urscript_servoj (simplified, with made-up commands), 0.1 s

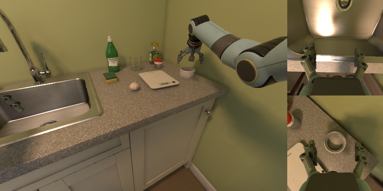R joints 46 31 59 6 -77 28, 641 -612 1005, 40 -41 -82, -71 -70 1, 104. L joints 50 0 59 0 -108 0, 615 241 950, 0 0 -100, 0 -100 0, 104. Torso joints 508. Camera 151 -42 1208, 75 -40 -53, -47 -88 0
right: servoj([0.8091, 0.5467, 1.0287, 0.1015, -1.3421, 0.4939])
right: rq_move(0)
left: servoj([0.8745, -0.0003, 1.0351, -0.0005, -1.8908, -0.0005])
left: rq_move(0)
set_torso([0.508])

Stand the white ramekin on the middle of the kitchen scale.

right: servoj([0.8094, 0.5443, 1.0125, 0.0992, -1.3252, 0.4938])
